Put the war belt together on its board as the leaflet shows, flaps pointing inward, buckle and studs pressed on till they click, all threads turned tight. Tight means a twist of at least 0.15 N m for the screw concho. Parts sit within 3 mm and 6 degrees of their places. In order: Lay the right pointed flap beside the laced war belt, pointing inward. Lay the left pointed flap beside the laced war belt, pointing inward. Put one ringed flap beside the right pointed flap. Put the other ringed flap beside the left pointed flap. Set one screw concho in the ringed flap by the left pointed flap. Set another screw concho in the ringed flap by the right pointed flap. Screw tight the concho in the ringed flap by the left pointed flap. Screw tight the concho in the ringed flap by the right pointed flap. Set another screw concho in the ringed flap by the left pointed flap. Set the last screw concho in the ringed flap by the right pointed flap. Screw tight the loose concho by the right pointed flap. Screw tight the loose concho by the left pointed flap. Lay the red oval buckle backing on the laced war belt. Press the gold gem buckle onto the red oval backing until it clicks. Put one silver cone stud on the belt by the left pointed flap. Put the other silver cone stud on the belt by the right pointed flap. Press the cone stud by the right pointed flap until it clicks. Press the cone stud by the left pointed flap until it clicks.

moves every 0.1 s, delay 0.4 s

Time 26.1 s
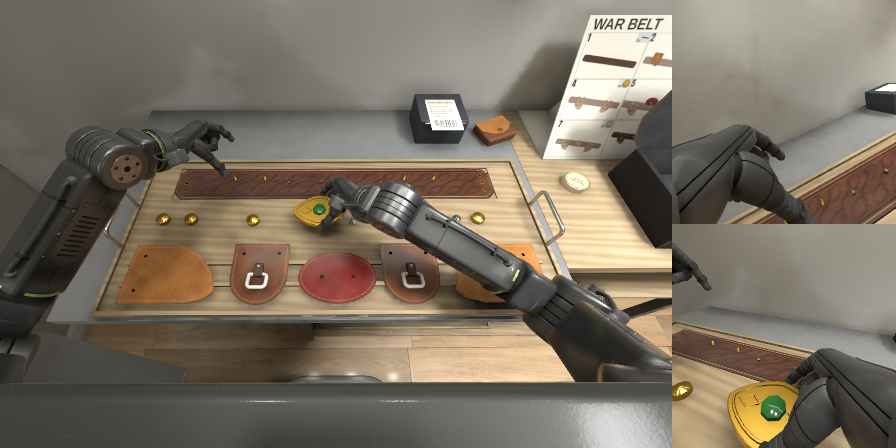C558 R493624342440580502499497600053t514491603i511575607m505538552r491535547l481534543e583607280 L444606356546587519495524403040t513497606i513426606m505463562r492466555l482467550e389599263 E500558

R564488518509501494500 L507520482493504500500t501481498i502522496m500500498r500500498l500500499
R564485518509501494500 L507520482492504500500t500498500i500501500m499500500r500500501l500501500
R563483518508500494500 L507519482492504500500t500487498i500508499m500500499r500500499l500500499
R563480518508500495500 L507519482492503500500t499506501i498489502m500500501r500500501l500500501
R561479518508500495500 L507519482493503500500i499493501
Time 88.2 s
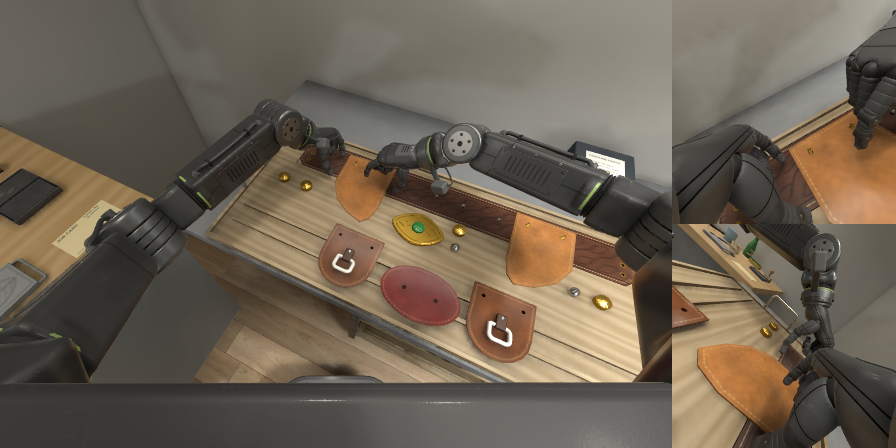C558 R522628361480598509411478540042t513502605i513577605m505537562r492534555l483532550e598576293 L496629377528595488455502411038t513495604i513426606m505463562r492466556l482467550e427592303 E500558

R507491458499491495500 L474492445505523504500
R508493456499491495500 L473494444505524504500
R508494456498491495500 L473495444504524504500
R508495456498490495500 L473495444504524504500
R507495456498490495500 L474496444504524504500
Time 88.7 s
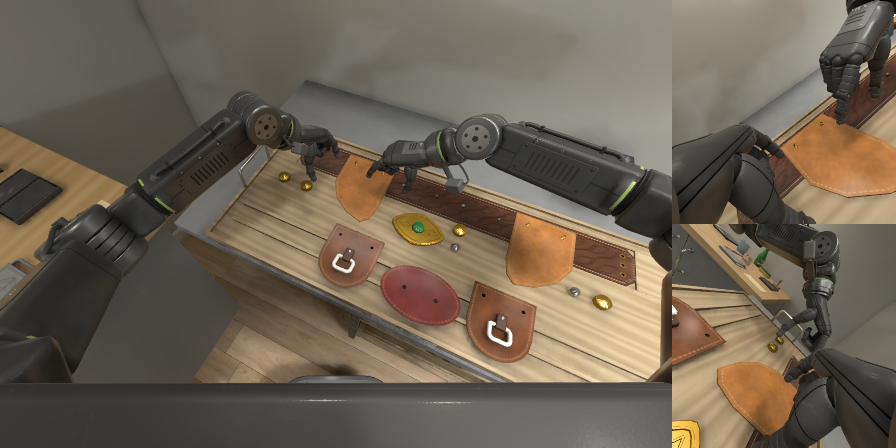C558 R524621350483598507407482532048t513498605i513580605m505537562r492534555l483532550e605571289 L489621361521597489435505424048t513502604i513420606m505463562r492466556l482467550e411591297 E500558

R508496456498490495500 L474497444505524504500
R507497455498490495500e513491484 L474499443505524504500
R508499455498490495500e513489484 L473499443505523504500
R508500455498490495500e512490484 L473500444505523504500
R508500456498490495500e511494483 L473501444504524505500
